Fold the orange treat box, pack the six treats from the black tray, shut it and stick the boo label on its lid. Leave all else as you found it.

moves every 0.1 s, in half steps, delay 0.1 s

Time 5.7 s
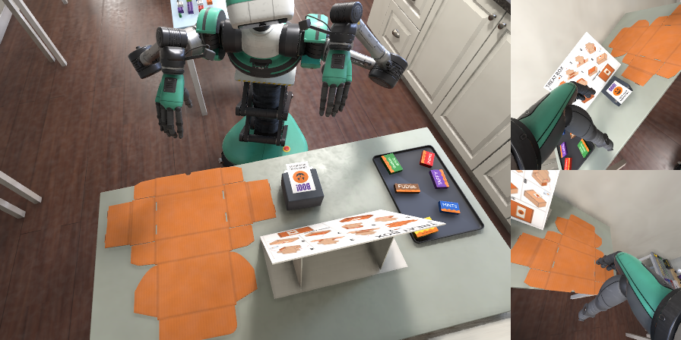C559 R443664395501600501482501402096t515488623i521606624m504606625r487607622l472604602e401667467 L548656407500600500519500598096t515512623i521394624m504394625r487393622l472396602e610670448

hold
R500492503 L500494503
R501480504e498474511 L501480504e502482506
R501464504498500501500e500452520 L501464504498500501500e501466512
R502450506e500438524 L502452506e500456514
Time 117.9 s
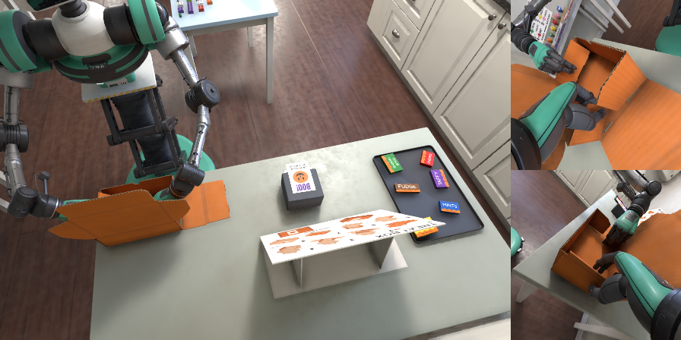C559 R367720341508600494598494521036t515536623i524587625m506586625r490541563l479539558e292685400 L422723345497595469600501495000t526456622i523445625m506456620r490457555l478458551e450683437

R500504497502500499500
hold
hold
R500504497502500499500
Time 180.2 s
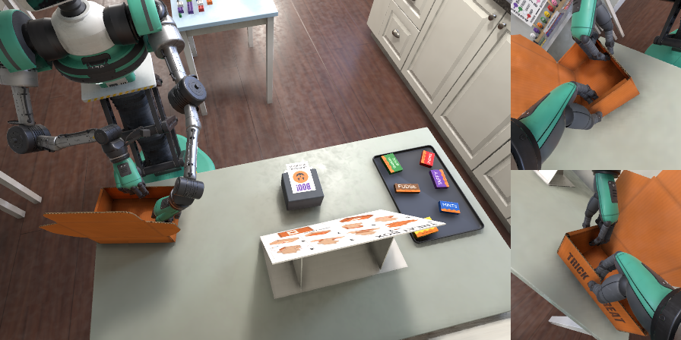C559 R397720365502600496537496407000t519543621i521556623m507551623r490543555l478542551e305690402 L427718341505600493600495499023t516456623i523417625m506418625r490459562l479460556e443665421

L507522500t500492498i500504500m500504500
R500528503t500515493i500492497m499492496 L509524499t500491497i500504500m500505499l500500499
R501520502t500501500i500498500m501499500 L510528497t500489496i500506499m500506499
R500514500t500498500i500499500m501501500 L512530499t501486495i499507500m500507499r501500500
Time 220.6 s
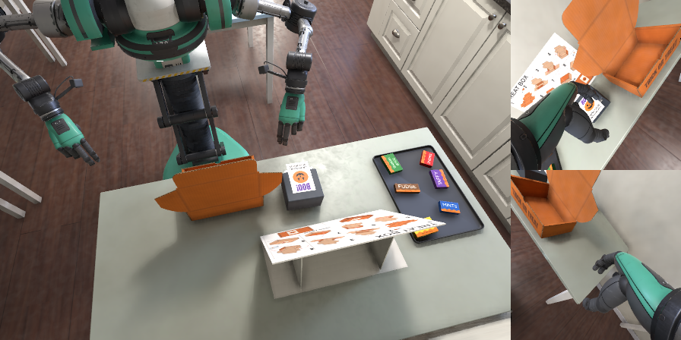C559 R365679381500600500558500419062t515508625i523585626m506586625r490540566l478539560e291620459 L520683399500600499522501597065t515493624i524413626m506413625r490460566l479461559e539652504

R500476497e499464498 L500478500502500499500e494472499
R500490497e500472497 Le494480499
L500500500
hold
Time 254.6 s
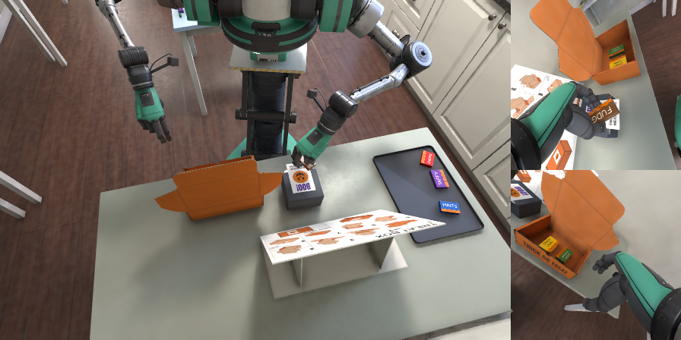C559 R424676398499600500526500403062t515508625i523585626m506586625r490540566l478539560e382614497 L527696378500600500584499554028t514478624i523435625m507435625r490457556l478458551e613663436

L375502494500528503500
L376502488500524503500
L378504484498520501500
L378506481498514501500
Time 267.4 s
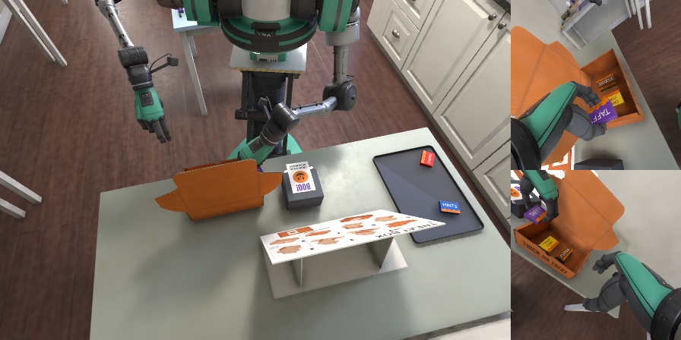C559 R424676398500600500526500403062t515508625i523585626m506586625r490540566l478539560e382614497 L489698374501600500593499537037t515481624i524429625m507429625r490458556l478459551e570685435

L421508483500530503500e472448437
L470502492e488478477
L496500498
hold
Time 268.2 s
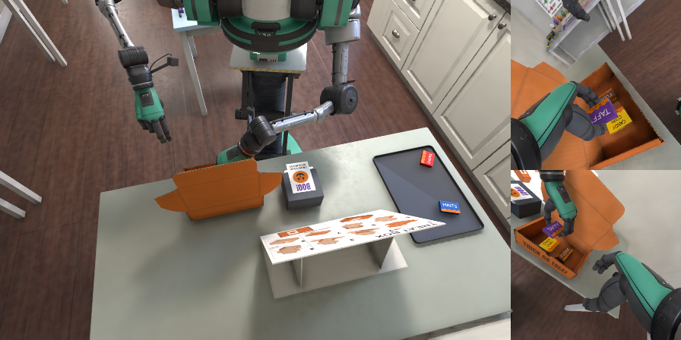C559 R424677398500600500526500403062t515508625i523585626m506586625r490540566l478539560e382614497 L475700371500600500598500520037t515481624i524429625m507429625r490458556l478459551e565675421

hold
L500498500
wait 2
L500536500e514496495
L502572499e517502503
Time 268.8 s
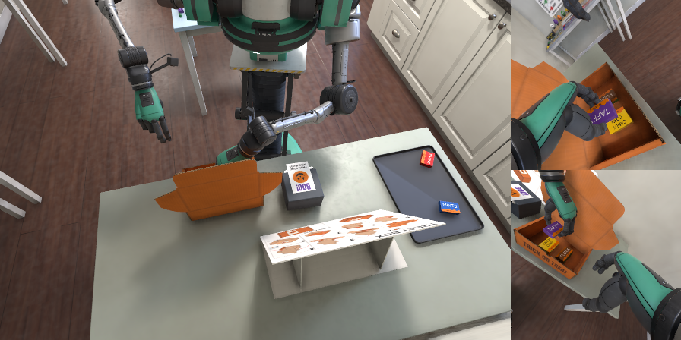C559 R424676398500600500526500403062t515508625i523585626m506586625r490540566l478539560e382614497 L475700371500600500598500520037t515481624i524429625m507429625r490458556l478459551e566674420

L503582498e507514513
L502576499
L500560500
L501540502t501491499i499504499m499505499
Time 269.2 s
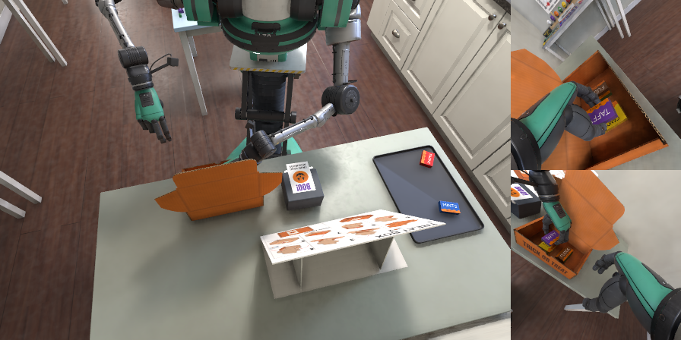C559 R424677398500600500526500403062t515508625i523585626m506586625r490540566l478539560e382614497 L475717370500600500598500520037t515481624i524429625m507429625r490458556l478459551e566677423

L501520502t500497500i500502500m500502500
Lt500501500i500499500m500499500
Lt500501500i500498500
L500500500t500501500i500498500m500498500
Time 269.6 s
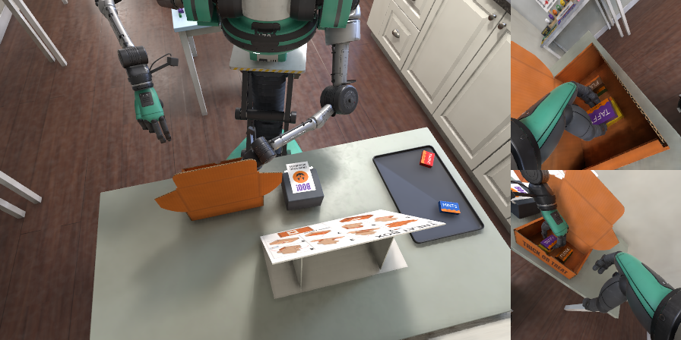C559 R424676398500600500526500403062t515508625i523585626m506586625r490540566l478539560e382614497 L475721370500600500598500520039t515482625i524428626m507428626r490458556l478459551e566678424

Lt500502500i500497500m500497500
Lt500505500i500493500m500493500r500501501l500501501
Li500494500r500503503l501502503
Lt500501500r500502506l501502505
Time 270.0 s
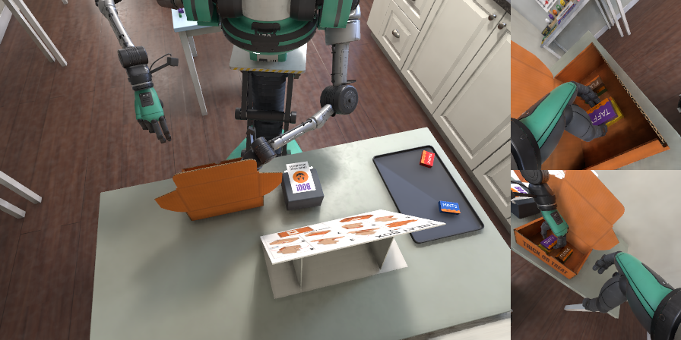C559 R424676398500600500526500403062t515508625i523585626m506586625r490540566l478539560e382614497 L475721370500600500598500520046t515485625i524424626m507424626r490458556l478459551e566678424

Li500499500
L500490500r500500503
L500446500r500500502l500500502
L504402499r500500502
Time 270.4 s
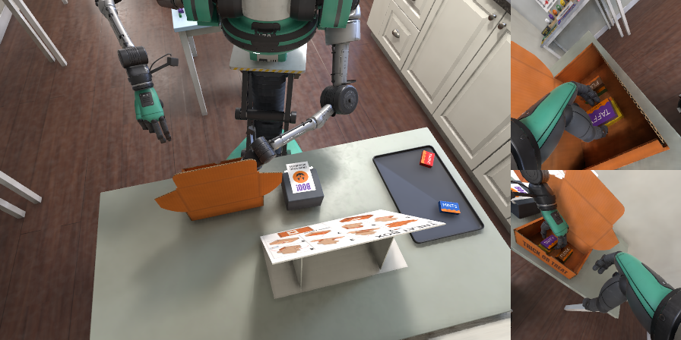C559 R424677398500600500526500403062t515508625i523585626m506586625r490540566l478539560e382614497 L475719370500600500598500520051t515486624i524420626m507420626r490460562l479461556e566677423

L525398504500496500500r500500502l500500502
L553418512502490499500r500500502l500500502
L587448519502482499500r500500502
L617472522502476499500t500503500i500497500m500498500
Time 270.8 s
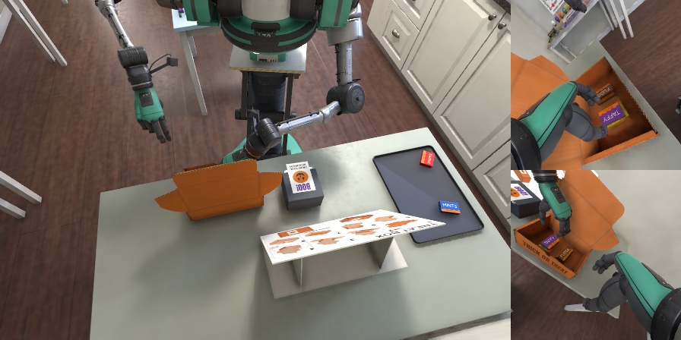C559 R424677398500600500526500403062t515508625i523585626m506586625r490540566l478539560e382614497 L481701372500600500597500523051t515486625i524420626m507420626r490460564l479461558e572675421

L631484525502474499500t500505500i500495500m500495500l500500501
L633488521503474500500t500505500
L634492515502472499500
L633496511502470499500
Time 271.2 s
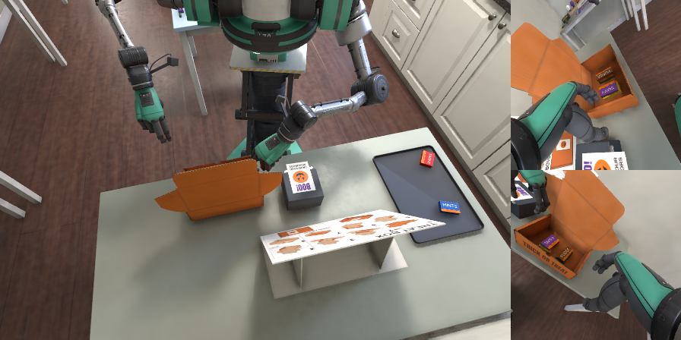C559 R424676398500600500526500403062t515508625i523585626m506586625r490540566l478539560e382614497 L511696377499600500590501544060t515490625i524416626m507416626r490460566l478461560e601674436

L634500505502468499500
L634500502502468499500
L636500504502468499500e589436579
L634500502502468499500e577426580
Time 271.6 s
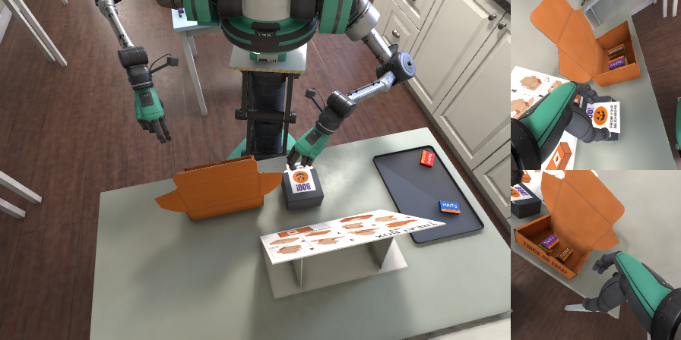C559 R424677398500600500526500403062t515508625i523585626m506586625r490540566l478539560e382614497 L536696379499600500579501562061t515491625i524416626m507415626r490460566l478461560e617666448

L629502499500468497500e560430577
L626502494499470498500e533458574
L623508483502474499500
L624514470502478499500
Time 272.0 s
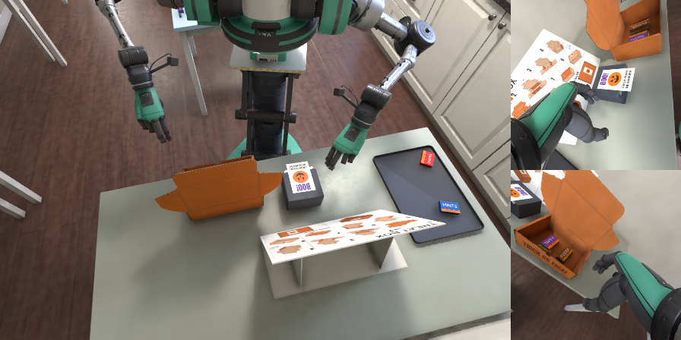C559 R424677398500600500526500403062t515508625i523585626m506586625r490540566l478539560e382614497 L568697379499600499560501580061t515491625i524416626m507415626r490460566l478461560e630653469

L621518460500480497500
L619522454500480497500
L617522451500480497500
L616520452499482498500
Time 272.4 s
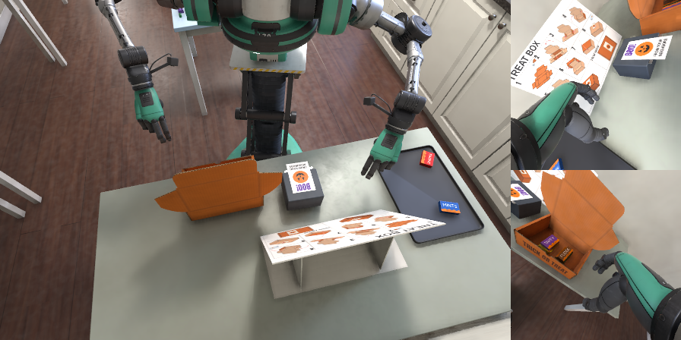C559 R424676398500600500526500403062t515508625i523585626m506586625r490540566l478539560e382614497 L594701370499600500547500588061t515491625i524416626m507415626r490460566l478461560e629654471

L616520452499482498500
L616522452500482497500
L616520452500482497500
L617520453499482498500
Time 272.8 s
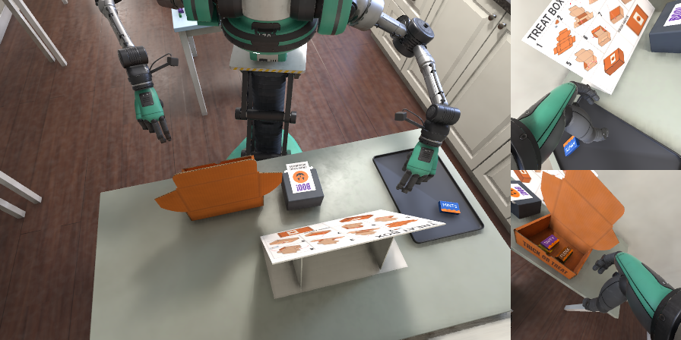C559 R424676398500600500526500403062t515508625i523585626m506586625r490540566l478539560e382614497 L620705360499600501535500594061t515491625i524416626m507415626r490460566l478461560e630653464

L617520453499482498500
L615520455498482497500
L609518456498482497500
L601518460499484498500
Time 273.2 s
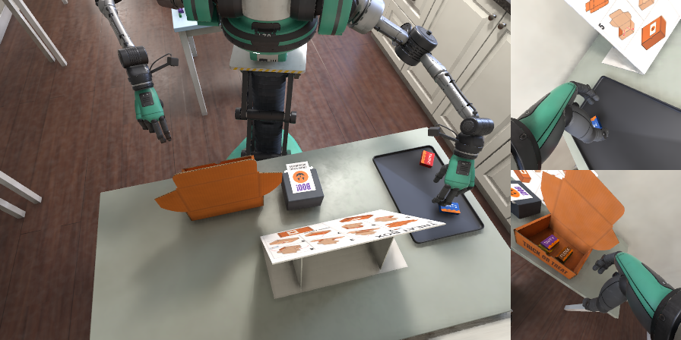C559 R424676398500600500526500403062t515508625i523585626m506586625r490540566l478539560e382614497 L645710351499600500523500597061t515491625i524416626m507415626r490460566l478461560e626654450

L571512472500488497500
L528506487
hold
hold
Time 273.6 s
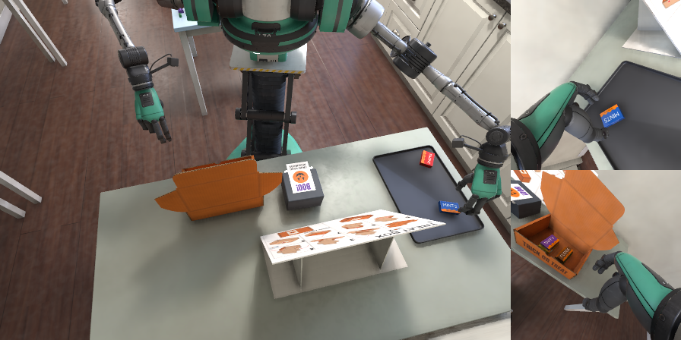C559 R424677398500600500526500403062t515508625i523585626m506586625r490540566l478539560e382614497 L656712346499600501516500599061t515491625i524416626m507415626r490460566l478461560e623654441

hold
hold
L497534495500502500500i500499500
L494568495
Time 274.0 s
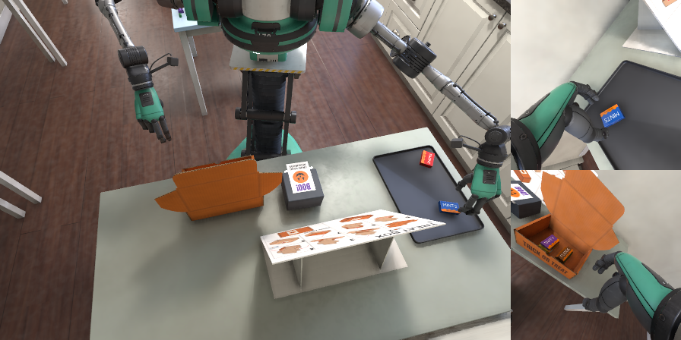C559 R424676398500600500526500403062t515508625i523585626m506586625r490540566l478539560e382614497 L656712346500600500516500599061t515491625i524416626m507415626r490460566l478461560e623654442

L493572497500502500500
L498556501t500497500i500503500m500503500
L501532502t500495500i500505500m500505500
L500512500m500506500
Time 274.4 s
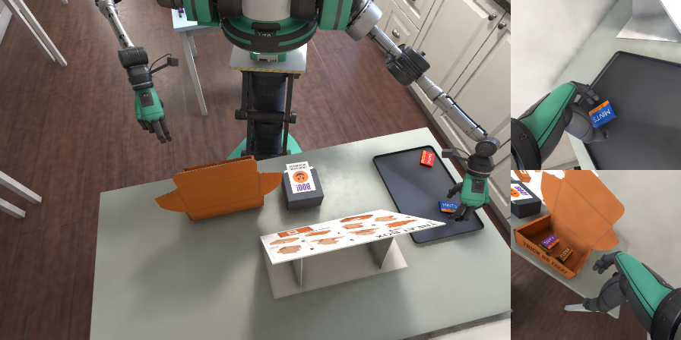C559 R424677398500600500526500403062t515508625i523585626m506586625r490540566l478539560e382614497 L655726345500600500517500598061t515491625i524415626m507416626r490460566l478461560e617657435

Lt500496500i500505500m499505500
L500504503t500496500i500505500m499505500
Lt500496500i500505500m500506500
Lt500496500i500505500m500505500
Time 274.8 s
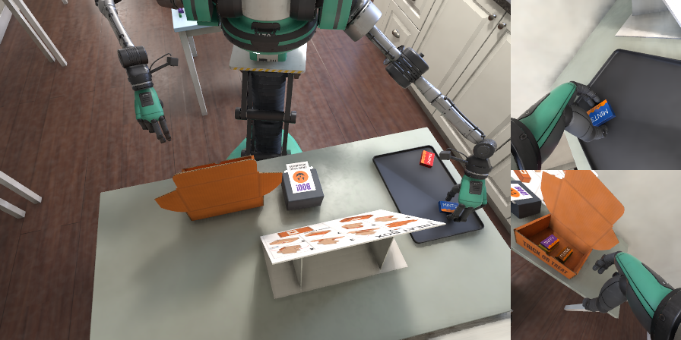C559 R424676398500600500526500403062t515508625i523585626m506586625r490540566l478539560e382614497 L655727345500600499517501598048t515485625i524421626m506423626r490460566l478461560e616657435

Lt500496500i500506500m500505500
Lt500496500m500506500
Lt500496500i500506500m500505500
Lt500496500i499506500m500506500
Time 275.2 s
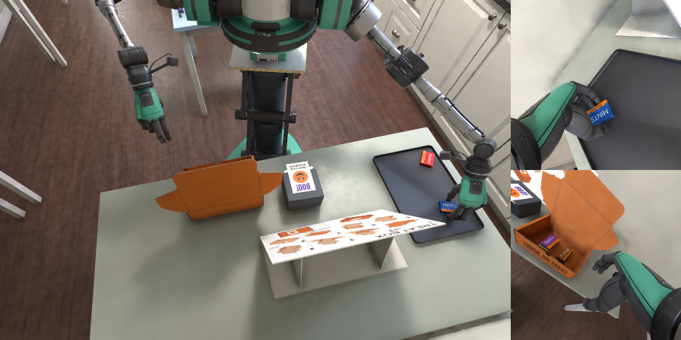C559 R424677398500600500526500403062t515508625i523585626m506586625r490540566l478539560e382614497 L655727345500600499517501599039t515481625i524425626m506429626r490460566l478461560e616657435

Lt500501500i499506500m500500499
Lt500501500i500507500
Li500507500
Li500507499
